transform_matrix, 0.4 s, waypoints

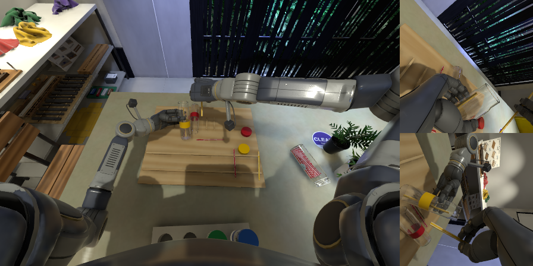R 547 -5 241, 69 0 -72, 3 100 4, 2, tips 15 36 124, 24 52 126, 6 54 125, -10 42 56, -22 41 51. L 527 74 148, 5 -100 -2, -87 -5 49, 41, tips 15 -18 124, 21 -74 125, 4 -74 125, -13 -75 121, -27 -70 109. Base. Head 0 57. Camera 103 0 670, 54 0 -84, 0 -100 0
right matrix: -0.723 0.031 0.690 0.547 0.047 0.999 0.004 -0.005 -0.689 0.036 -0.724 0.241; gripper: 0.002; thumb: 0.015 0.036 0.124; index: 0.024 0.052 0.126; middle: 0.006 0.054 0.125; ring: -0.010 0.042 0.056; little: -0.022 0.041 0.051
left matrix: 0.495 -0.868 0.051 0.527 0.007 -0.054 -0.998 0.074 0.869 0.494 -0.021 0.148; gripper: 0.041; thumb: 0.015 -0.018 0.124; index: 0.021 -0.074 0.125; middle: 0.004 -0.074 0.125; ring: -0.013 -0.075 0.121; little: -0.027 -0.070 0.109
base: 0.000 0.000 0.000
head: 0.000 0.999

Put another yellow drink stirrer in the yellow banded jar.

right matrix: -0.527 0.023 0.850 0.599 0.048 0.999 0.003 0.054 -0.849 0.042 -0.527 0.283; gripper: 0.000; thumb: 0.017 0.049 0.120; index: 0.022 0.047 0.124; middle: 0.005 0.048 0.123; ring: -0.010 0.043 0.056; little: -0.021 0.041 0.051
left matrix: 0.495 -0.868 0.051 0.527 0.008 -0.054 -0.999 0.074 0.869 0.494 -0.020 0.148; gripper: 0.026; thumb: 0.019 -0.056 0.111; index: 0.021 -0.053 0.120; middle: 0.005 -0.062 0.121; ring: -0.012 -0.070 0.121; little: -0.027 -0.069 0.109
head: -0.001 0.997
